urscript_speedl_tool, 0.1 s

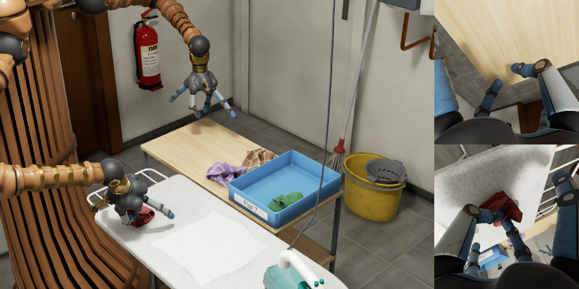R -284 1193 1583, 15 84 52, 29 -54 79, 1, tips 0 -22 176, 116 0 177, -1 -2 175, -116 0 177. L -86 1145 2160, 0 100 0, -50 0 -87, 34, tips 0 27 179, 146 0 157, 0 -27 179, -146 0 158. Base. Camera 2124, -1 52 86, 100 2 0

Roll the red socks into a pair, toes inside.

speedl(in_tool([0.006, -0.040, 0.017, -0.08, 0.02, -0.10]), a=5) # right
rq_move(255) # right
set_thumb([0.000, 0.000, 0.000]) # right
set_index([0.000, 0.000, 0.000]) # right
set_middle([0.000, 0.000, 0.000]) # right
set_ring([0.000, 0.000, 0.000]) # right
speedl(in_tool([0.000, 0.000, 0.000, 0.00, 0.00, 0.00]), a=5) # left
rq_move(210) # left
set_thumb([0.000, 0.000, 0.000]) # left
set_index([0.000, 0.000, 0.000]) # left
set_middle([0.000, 0.000, 0.000]) # left
set_ring([0.000, 0.000, 0.000]) # left
set_base([0.000, 0.000, 0.00])
